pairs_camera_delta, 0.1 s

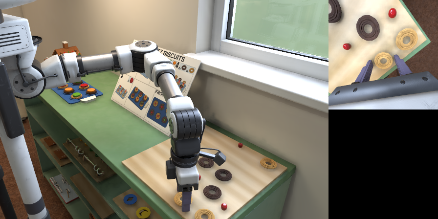R 50 230 718, 1 89 46, 13 46 -88, 60. Camera 560, 0 -89 -46

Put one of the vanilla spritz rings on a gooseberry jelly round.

position x=+0 y=+0 z=+0 grip=-3
